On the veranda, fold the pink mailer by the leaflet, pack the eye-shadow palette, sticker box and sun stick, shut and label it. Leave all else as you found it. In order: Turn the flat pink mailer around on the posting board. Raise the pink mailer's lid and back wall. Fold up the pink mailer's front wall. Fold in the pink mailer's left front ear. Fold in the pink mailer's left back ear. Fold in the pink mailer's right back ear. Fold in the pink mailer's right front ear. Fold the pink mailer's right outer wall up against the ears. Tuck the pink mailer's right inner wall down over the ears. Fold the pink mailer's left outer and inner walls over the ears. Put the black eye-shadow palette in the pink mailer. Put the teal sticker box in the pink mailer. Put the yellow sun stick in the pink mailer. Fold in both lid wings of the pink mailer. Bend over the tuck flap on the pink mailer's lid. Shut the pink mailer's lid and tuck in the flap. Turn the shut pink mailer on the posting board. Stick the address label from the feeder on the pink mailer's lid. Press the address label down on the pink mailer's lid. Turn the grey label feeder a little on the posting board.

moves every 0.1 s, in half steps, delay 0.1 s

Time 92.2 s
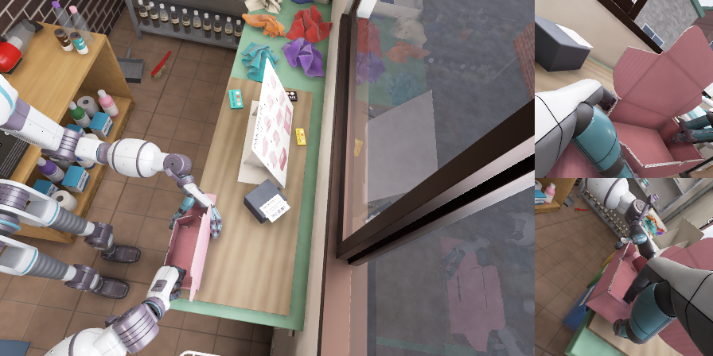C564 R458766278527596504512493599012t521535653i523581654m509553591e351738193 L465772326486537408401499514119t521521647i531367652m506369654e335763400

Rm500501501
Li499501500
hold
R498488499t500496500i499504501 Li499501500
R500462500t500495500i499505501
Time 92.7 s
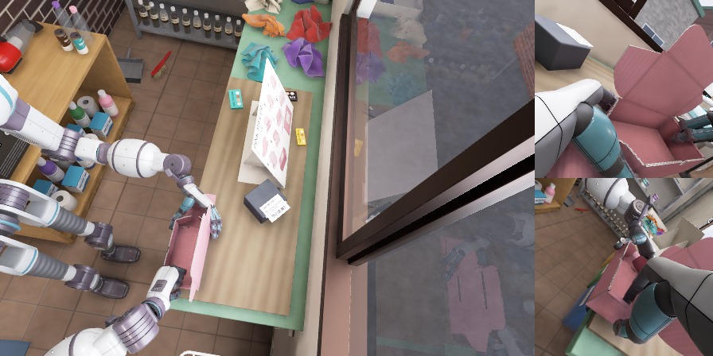C564 R458766278527596504512493599014t521534653i523582655m509554592e351738193 L465773326486537408401499514119t521521647i530368652m506369654e335763400

R500440500e521490496 Lt500503498i500497498m500497499
R499432502i500502500e524488495
R500440507501498503500e527490497 Lt500503498i500495497m500496498
R504444516t500496500i499504500e533490503 Lt500504498i500493496m500492495
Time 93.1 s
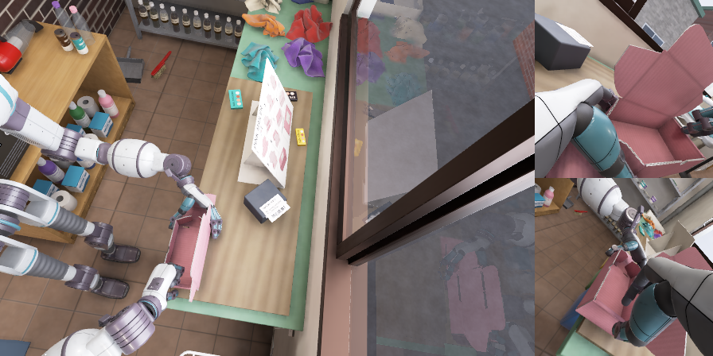C564 R458753279527596504511493599019t521530653i523586655m509554593e355735192 L465773326486537408401499514119t521524645i530365650m506366653e335763400

R505466535504498505500t500493500i499507500e534502520 Li500495497
R509486559504498505500t500490500i499510500e539514537 Lt502505497i500494496m500493495
R510510581504496505500t500489500i499511499e540526554 L500498512t498504498m500496497
R514524599505496503500t500489500i500511500 L503488530t499507497i500494496m500494496
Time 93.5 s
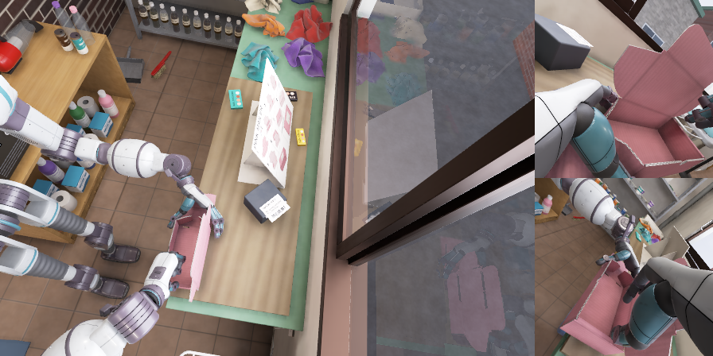C564 R459749287524597506510491599032t521522653i521595655m509554593e361736196 L465773326486537408401499514119t522528643i530358646m506358648e335763400

R513534603505496503500t500489500i500510500 L507480546t500506497i500494496m500494496
R513536603505498503500t500489500i500510500 L507480551t501503498i500496497
R512530590505498503500t500489500i500510500 L498490550502500492500t501500499m500498498
R508524577505498503500t500489500i500511500 L485504549506498478500t500498500e465496507
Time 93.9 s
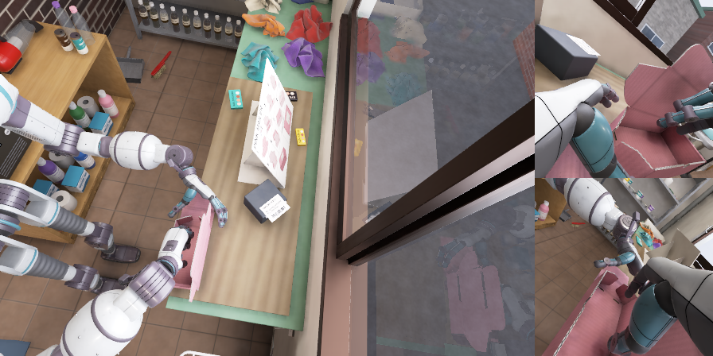C564 R463756311521597511508488599056t521506654i521610655m509554593e371743213 L466769336487538409401501514119t522534640i530352642m506352643e336761406

R505514550t500489500i500511500 L468514546508498467500
R500506523t500490500i500509500 L455516545511498465500
L444514544515496467500t502496502i500504503m500504503
L437514539518496469500t502497502i500501500m500501500
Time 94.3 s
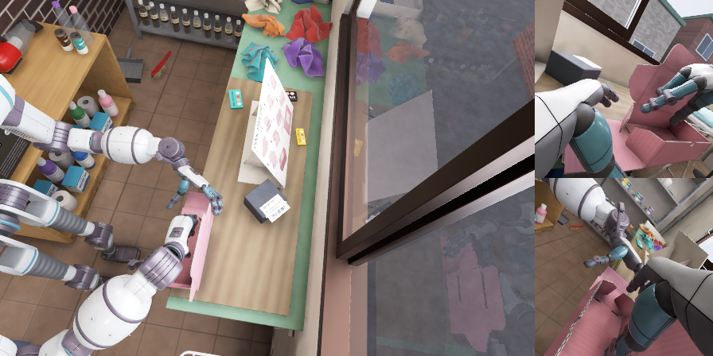C564 R463757317520597512508486599075t521493654i521623655m509554593e373744217 L459772346499547412404523513119t520531641i530353642m506353643e322760407

R500500500 L431514534522496471500t502495503i500504502m500502501
L430512528524496475500t500499501i500503502m500502502
L429512521527496479500i499500500m500500501
L430514517530496481500t500495502i500503502m500502501e411474489
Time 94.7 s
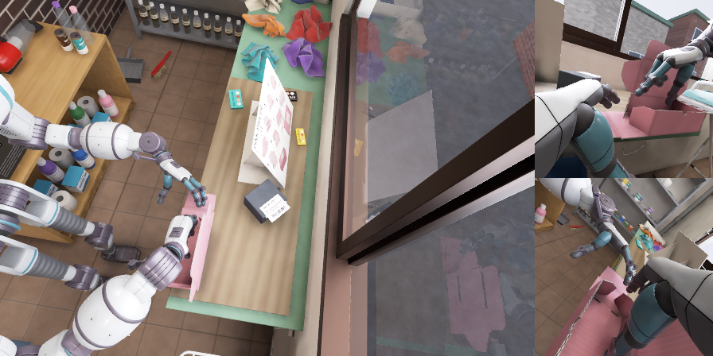C564 R463757317520597512507486599074t521492654i521621655m509554593e373745217 L445775353512561422409538516119t521528643i530356644m506355645e303756407

L434516510532496482500t500499500i500501501m500502501
L440520504532496484500t500498500i500502501e425466502
L446520501533498487500t500494503i500504502m500504502e436460530
L451524497537500489500t500501500i500499500m500499500e447462531
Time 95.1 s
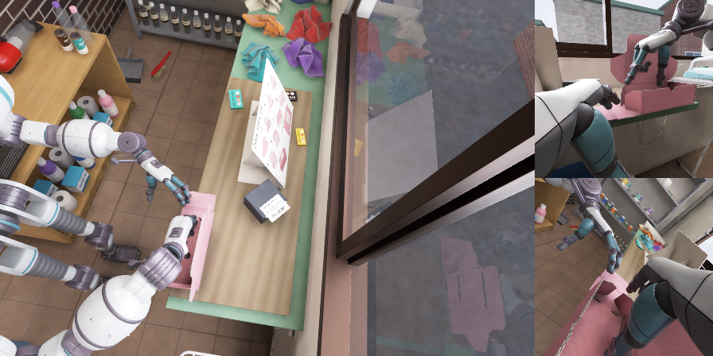C564 R463757317520597512507486599074t521492654i521621655m509554593e373744217 L433779356523575438414545523119t521524645i530359646m506358646e287749408

L457528491536500491500m500499500
L467528485536502491500e463484488
L476524486528502496500t500502499e475488495
L489512491515500498500e491494499
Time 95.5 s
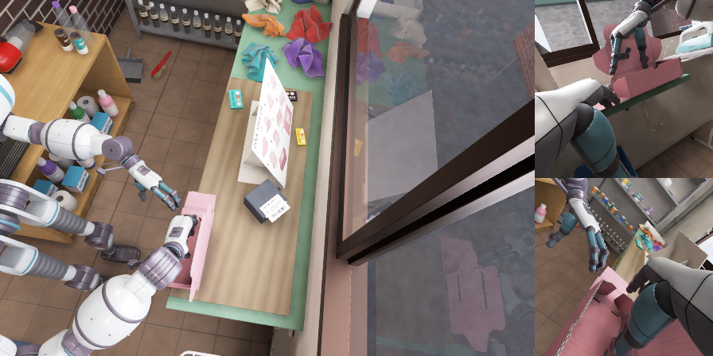C564 R463757317520597512508486599074t521492654i521621655m509554593e373745217 L425786354527587458417543535119t521526644i530357646m506357646e279744408

Lt500501500e499498502
hold
hold
hold
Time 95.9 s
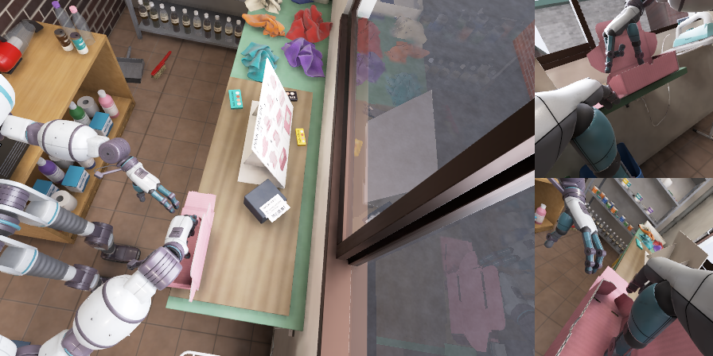C564 R463757317520597512507486599074t521492654i521621655m509554593e373745217 L425786354528587460417543535119t521527644i530357646m506357646e279744408

hold
R501498498
L500498500
hold
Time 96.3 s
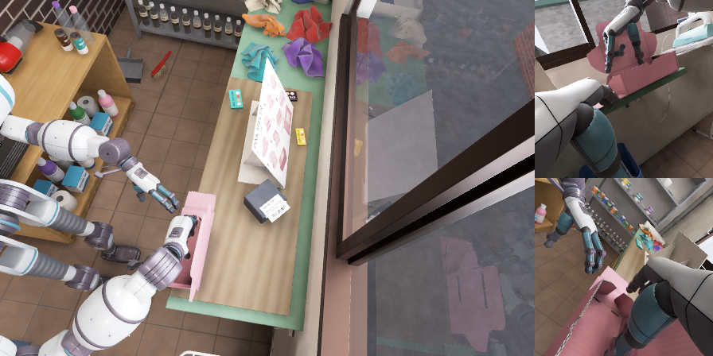C564 R463757317520597512508486599074t521492654i521621655m509554593e373744217 L425786354528587460417543535119t521527644i530357646m506357646e279744408

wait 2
Rt500499499i500505498m499501501
Rt501490497i502516494m499503512
Rt498478491i505526488m497532540
Rt500470484i507532481m497573543
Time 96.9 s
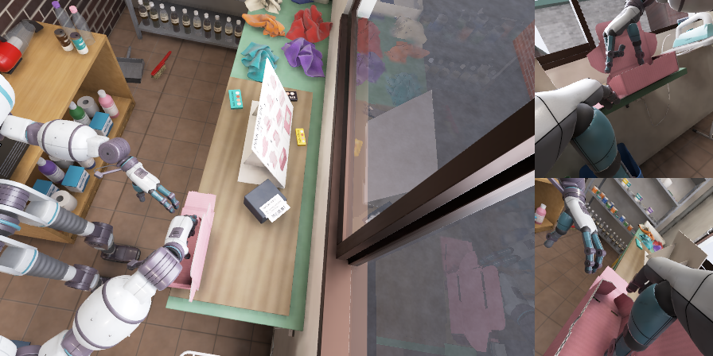C564 R463757317520597512508486599085t521487652i522628653m508556602e373745217 L425786354528587460417543535119t521527644i530357646m506357646e279744408

Rt500474482i506525482m498594523
Rt500485487i504512489m500571499
Rt500494492i502506493m501535491
Rt501498496m501512494
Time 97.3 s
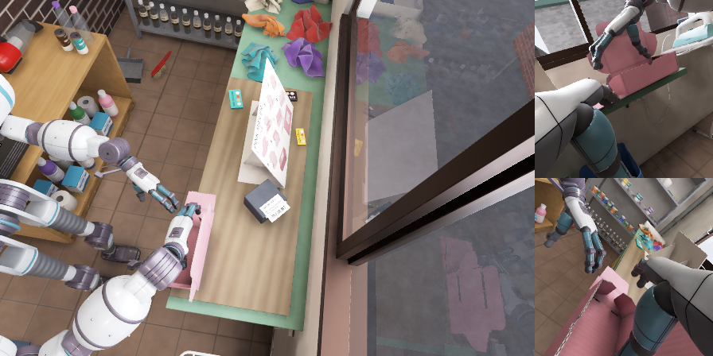C564 R463757317520597512507486599119t521457633i530657634m505653635e373744217 L425786354528587460417543535119t521527644i530357646m506357646e279744408

Ri500502497m500505497
hold
Lt500499501i499501501m500505501
Lt500496503i497505504m500529501
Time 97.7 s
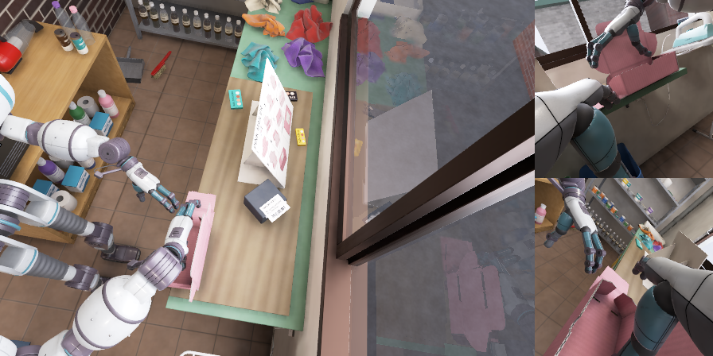C564 R463757317520597512508486599119t522455630i530659631m506660631e373745217 L425786354528587460417543535119t521527644i530357646m506357646e279744408

Lt501490506i494509506m501571481
Lt501489506i494512506m502576458
Lt500490505i495509504m502550453
hold
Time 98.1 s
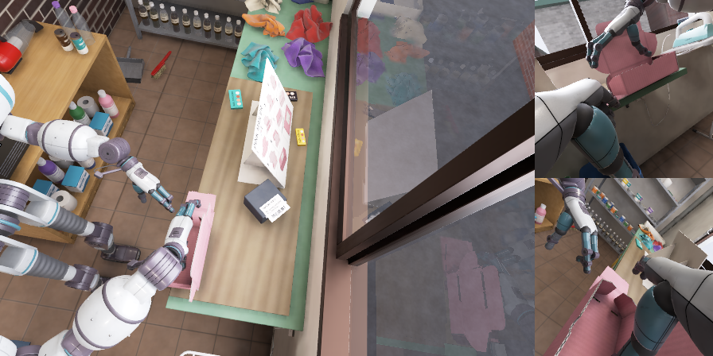C564 R463757317520597512508486599119t522455630i530659630m506660631e373745217 L425786354528587460417543535095t522517651i523367652m507436617e279744408

Lt500498501
Lm500502492
R500502500t499501501i500499501m500499501 L500502500
R498522499500502496500 L508514502
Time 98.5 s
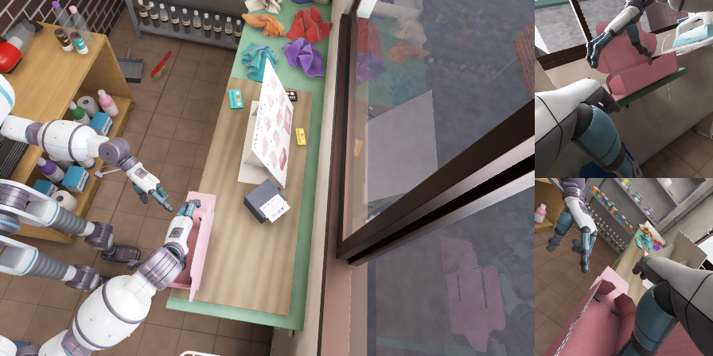C564 R463757317520597512508486599119t522455630i530659630m506660631e373745217 L425786354528587460417543535084t522513652i521372653m508446595e279744408

R498546499498506492500t500504503i500498502m500498501 L520532505m500500499
R497558501498502496500t500502501m500498502 L527540505
R501552503500496504500t500502502i500498501m500499501 L530534501e532518498
R502534501503494506500t500500499i500501500 L521522501
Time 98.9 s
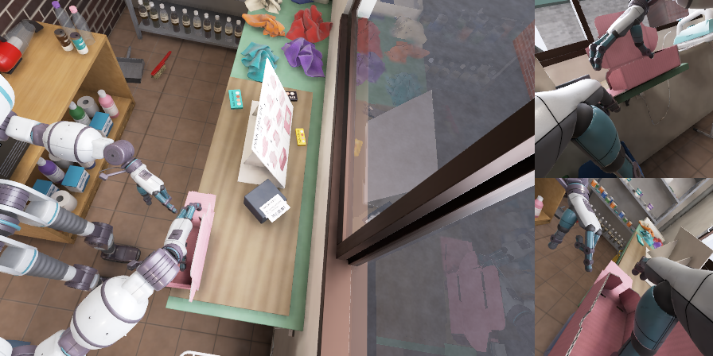C564 R463766317523597511509487599119t521458632i530657632m506658633e369747218 L429792355528587460417543535084t522514652i521372653m508446593e284747409

Ri500501500
Rt500500499i500500501m500500501
Ri500499501
R499500502 L499500502
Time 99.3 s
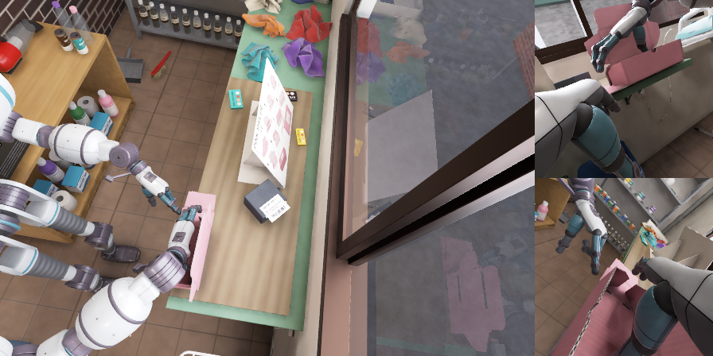C564 R463769317520597513507486599119t521459632i530658633m506658634e369747218 L431794355528587460417543535084t522514652i521372653m508446593e285747409

hold
L502500501
R502502501 L502500501
hold
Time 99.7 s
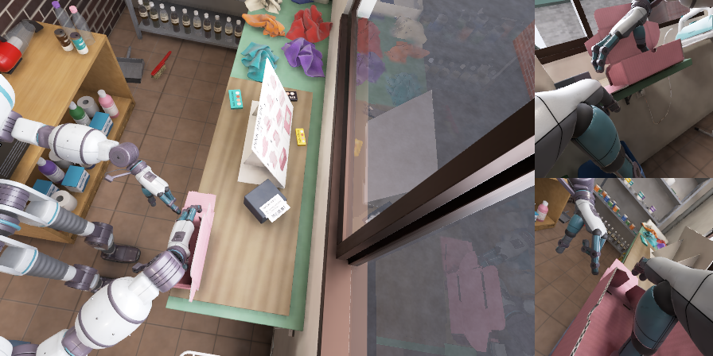C564 R463769317520597512507486599119t521459632i530657633m506658634e369747218 L431794355528587460417543535084t522514652i521372653m508446593e285747409

hold
hold
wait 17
R502514501
R502530501
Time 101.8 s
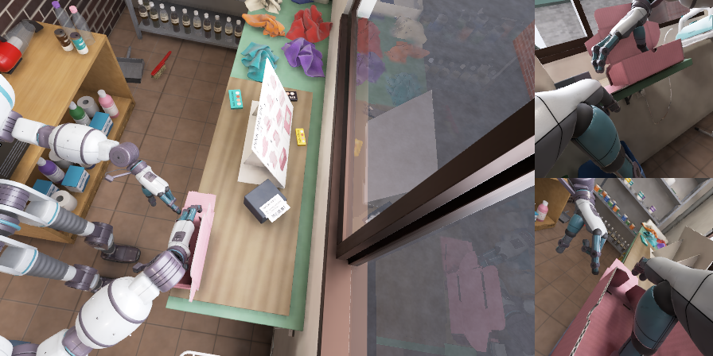C564 R464770318520597513507486599119t521459632i530657633m506658634e369747218 L431794355528587460417543535084t522514652i521372653m508446593e286747409

R500534500e487510511
R500526500
R500520500
R498518499t501502502i500497502m500497502
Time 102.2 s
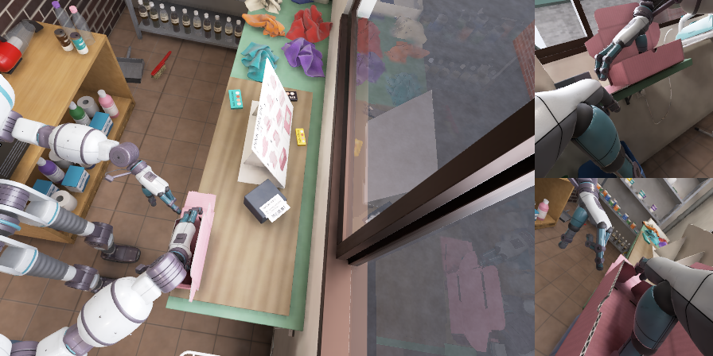C564 R464776318520597512507486599119t520459632i530657633m506658634e367748220 L431794355528587460417543535084t522514652i521372653m508446593e286747409

R499510497t501502502i500498502m500498501
R500506493t501505504i500496502m500498501
R501504491t502504503i500498501
R499502490504500500500t502504503i500498501
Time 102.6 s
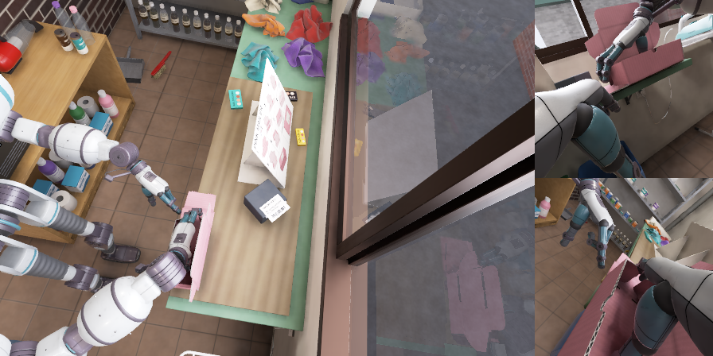C564 R463776317520597511507488599119t520461633i530654635m506656635e367748219 L431794355528587460417543535084t522514652i521372653m508446593e285747409

R499500490t502503503i500499501m500499500
R499500490507500500500t502503503i500498502
R501500491t502504503i500497502m500498501
R498500492t502505503i500497502m500497502 L502500501
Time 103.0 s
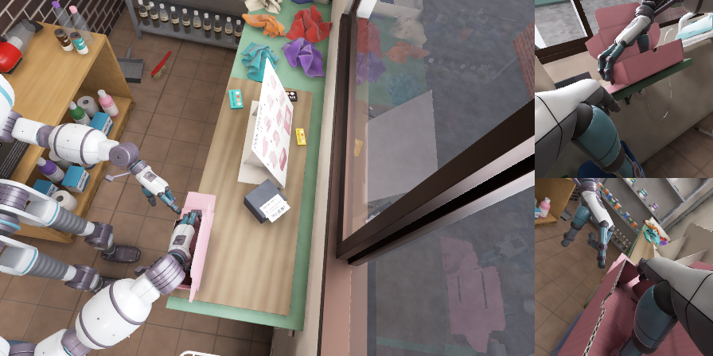C564 R463775316521597512507486599119t520464636i529652637m506655636e366748218 L431794355528587460417543535084t522514652i521372653m508446593e285747409

R498500492t502505503i500497502
R498500492506500501500t501505503i500497502m500498502
R498500492t502504503i500497501m500498501
R498498492t502504503i500497501m500498501
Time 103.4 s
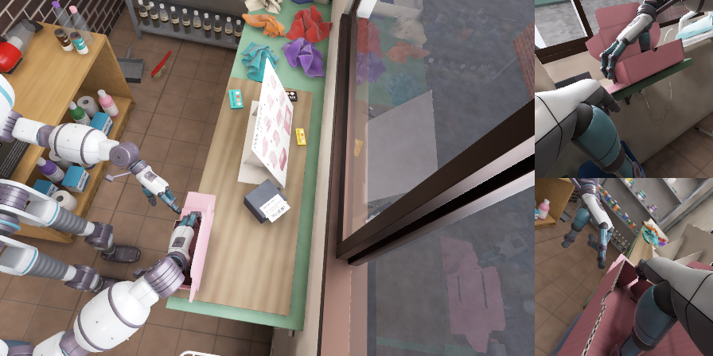C564 R463774314520597513507485599119t520469639i529648639m506652638e365748217 L431794355528587460417543535084t522514652i521372653m508446593e286747409

R498498492505498499500t502504503i500497501m500498501
R498498492t502504503i500498502m500498501 L503500499
R498498492504500500500t501505503i500498502 L513498498
R500498493t501505503i500497502m500498501 L523498497
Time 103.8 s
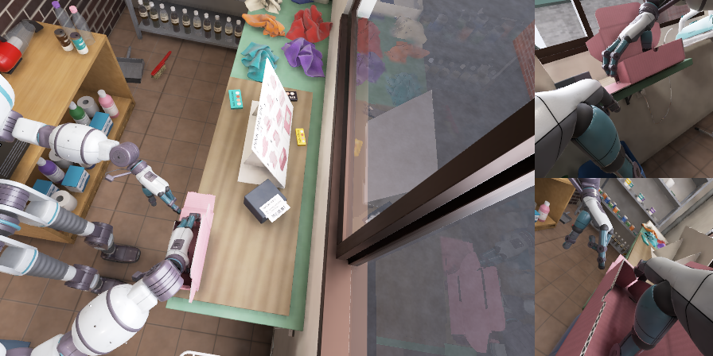C564 R462773313521597514506484599119t521472642i529646641m506650639e365747215 L432794355528587460417543535084t522514652i521372653m508446593e286748409

R500498493504500500500t501505503m500498501 L530498497
R499500495t501507504i500496502m500497502 L532498498
Rt501510505i500493504m500494504 L519498500
R498502499t501511505m500494504 L507498500
